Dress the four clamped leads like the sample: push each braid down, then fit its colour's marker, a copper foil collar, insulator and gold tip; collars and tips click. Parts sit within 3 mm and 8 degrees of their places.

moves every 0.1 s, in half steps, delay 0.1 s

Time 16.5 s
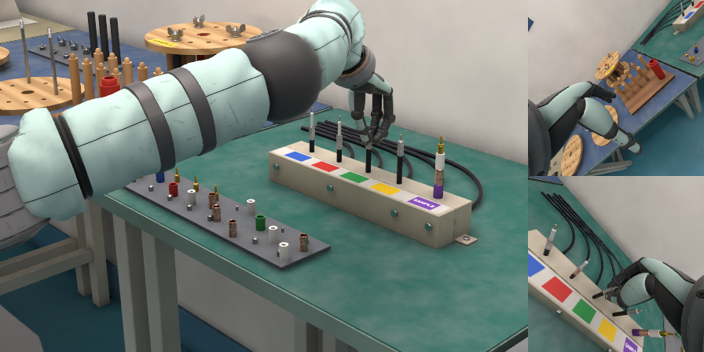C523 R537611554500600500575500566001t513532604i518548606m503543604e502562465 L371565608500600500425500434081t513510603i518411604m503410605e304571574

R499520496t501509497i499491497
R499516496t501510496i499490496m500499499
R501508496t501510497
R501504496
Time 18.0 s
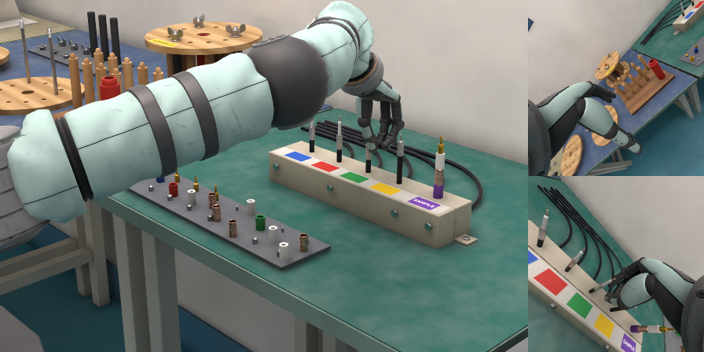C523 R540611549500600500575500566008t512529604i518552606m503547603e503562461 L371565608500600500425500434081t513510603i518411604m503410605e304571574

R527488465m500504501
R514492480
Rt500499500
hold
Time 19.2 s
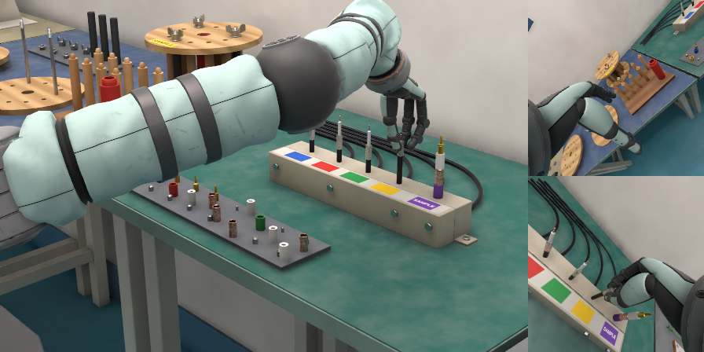C523 R547609542500600500575500566005t512530605i518548606m503548605e505561456 L371565608500600500425500434081t513510603i518411604m503410605e304571574

Rt501503499i500496499m500500499
Rt501508497i499493498m500500499
Rt501512496i499490496m500499498
R499496496t501513495i499490496
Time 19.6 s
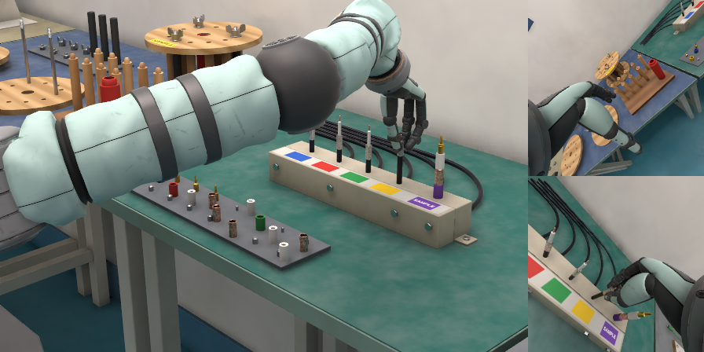C523 R547609542500600500575500566003t513531605i518548606m503545605e505561456 L371565608500600500425500434081t513510603i518411604m503410605e304571574

hold
Rt502512496
Ri499490496
hold
R499498496
R499504496
R501512496
R500520498
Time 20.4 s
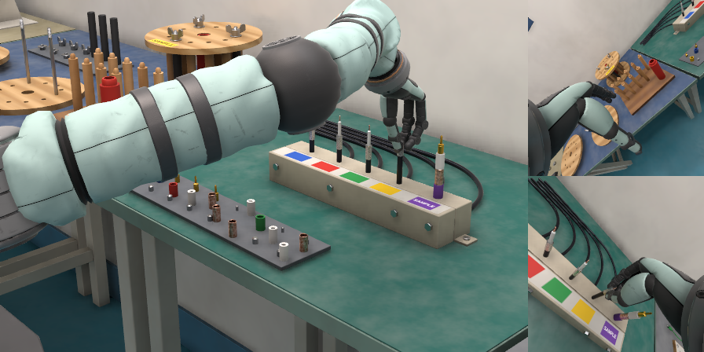C523 R547609542500600500575500566000t512533604i518548606m503543603e505561455 L371565608500600500425500434081t513510603i518411604m503410605e304571574

R500524498
R501522496
R501516496
R501510496
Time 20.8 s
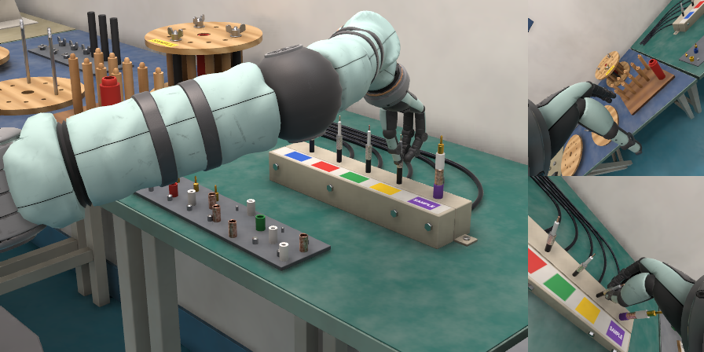C523 R547614542500600500575500566000t512533604i518548605m503543603e506564456 L371565608500600500425500434081t513510603i518411604m503410605e304571574

hold
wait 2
Rt502509497i500492498
Rt501498501i500504502m500507503
Rt500482503i501523503m501520505
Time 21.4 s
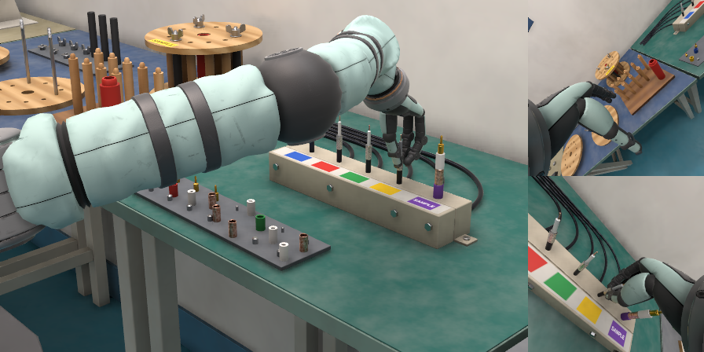C523 R547615542500600501575500566000t512533604i518548605m503543603e506564456 L370565608500600500425500434081t513510603i518411604m503410605e304571574

Rt499467502i502531501m502537504
Rt501465500i501531498m502538500
R496494497t501472497i501519497m502526498
Rt501482496i500513496m501513497
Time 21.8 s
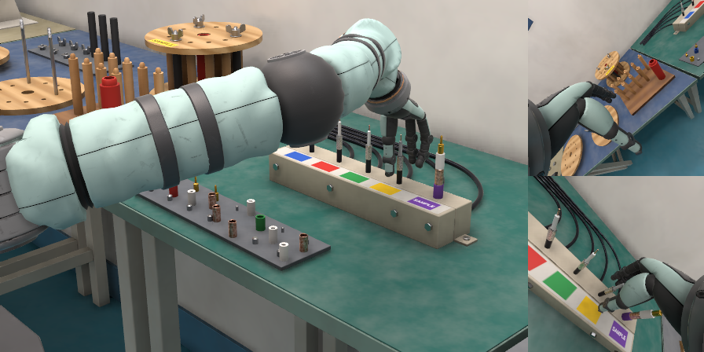C523 R547616542500600500575500566056t512507607i520576608m504575608e506564456 L371565609500600500425500434081t513510603i518411604m503410605e304571574

Rm500507498
Rm500504499
R501486496t500508501i500497500m500496500
R501462496t500514501i501491500m500489500
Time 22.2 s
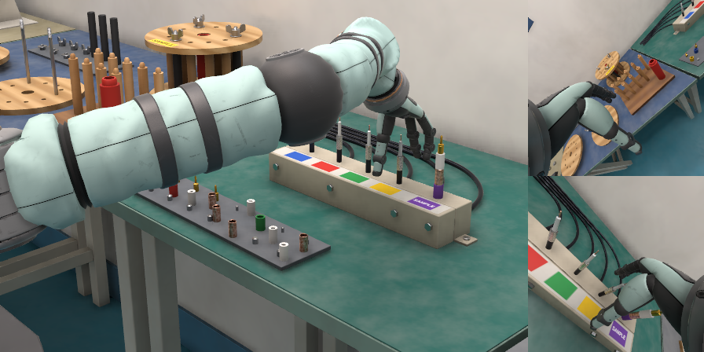C523 R547616542500600500575500566081t513490603i519585605m505589605e506564456 L371565608500600500425500434081t513510603i518411604m503410605e304571574

R499442496t500515501i501491500m500488500
R496436497t500511500m500489500
R487448502t500511500i500494499m500488500
R470466508t500513500i500491499m500488500
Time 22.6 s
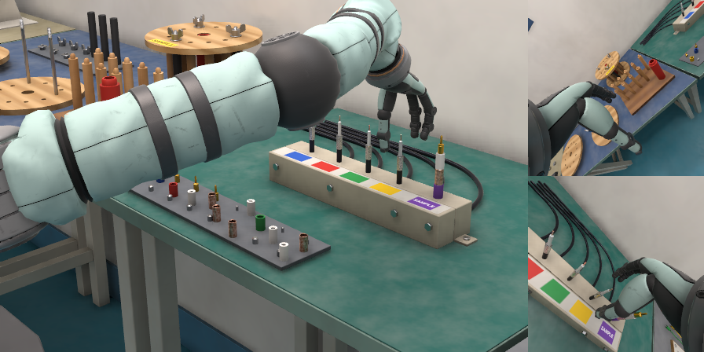C523 R547605542500600500575500566059t513505605i520575606m505577605e505559455 L371565608500600500425500434081t513510603i518411604m503410605e304571574

R446482516t500513500i500490500m500488500
R422492525500498500500t500511500i500489500m500488500
R409496529500496500500t500509500i500488500m500489500
R402498531t500503500i500494500m500494500
